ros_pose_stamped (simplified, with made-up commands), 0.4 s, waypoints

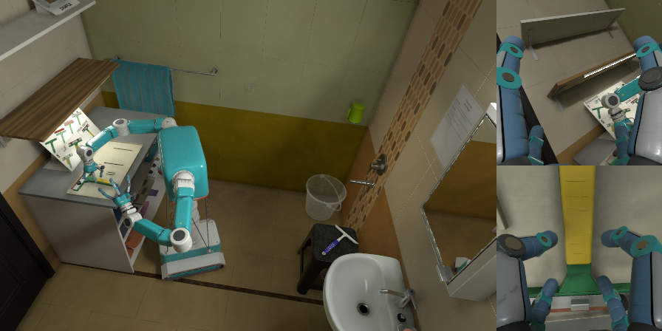R 550 -147 37, -1 6 -100, 96 28 0, 62, tips 0 -37 123, 38 0 123, 0 38 123, -45 0 124. L 366 230 332, 32 -79 52, -95 -26 18, 126, tips 0 73 123, 73 0 123, 0 -73 123, -73 0 123. Base. Camera 105 1469 1541, -25 -69 -68, -96 28 7
right_pose: {position: {x: 0.5497, y: -0.1472, z: 0.0374}, orientation: {x: -0.598, y: -0.801, z: -0.019, w: 0.023}}
right_gripper: {position: 0.0616}
right_thumb: {thumb_x: 0.0000, thumb_y: -0.0374, thumb_z: 0.1226}
right_index: {index_x: 0.0377, index_y: 0.0000, index_z: 0.1228}
right_middle: {middle_x: 0.0000, middle_y: 0.0376, middle_z: 0.1230}
right_ring: {ring_x: -0.0445, ring_y: 0.0000, ring_z: 0.1237}
left_pose: {position: {x: 0.3661, y: 0.2304, z: 0.3322}, orientation: {x: 0.430, y: -0.230, z: 0.668, w: 0.562}}
left_gripper: {position: 0.1261}
left_thumb: {thumb_x: 0.0000, thumb_y: 0.0725, thumb_z: 0.1230}
left_index: {index_x: 0.0728, index_y: 0.0000, index_z: 0.1233}
left_middle: {middle_x: 0.0000, middle_y: -0.0729, middle_z: 0.1229}
left_ring: {ring_x: -0.0729, ring_y: 0.0000, ring_z: 0.1230}
base: {forward: 0.0000, left: 0.0000, turn_left: 0.000}

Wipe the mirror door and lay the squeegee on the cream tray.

right_pose: {position: {x: 0.5494, y: -0.1473, z: 0.0881}, orientation: {x: -0.597, y: -0.801, z: -0.020, w: 0.024}}
right_thumb: {thumb_x: 0.0000, thumb_y: -0.0375, thumb_z: 0.1226}
right_index: {index_x: 0.0379, index_y: 0.0000, index_z: 0.1227}
right_middle: {middle_x: 0.0000, middle_y: 0.0379, middle_z: 0.1226}
right_ring: {ring_x: -0.0375, ring_y: 0.0000, ring_z: 0.1227}
left_pose: {position: {x: 0.3659, y: 0.2306, z: 0.3322}, orientation: {x: 0.430, y: -0.230, z: 0.668, w: 0.562}}
left_index: {index_x: 0.0731, index_y: 0.0000, index_z: 0.1228}
left_ring: {ring_x: -0.0728, ring_y: 0.0000, ring_z: 0.1230}
base: {forward: 0.0002, left: 0.0000, turn_left: 0.000}
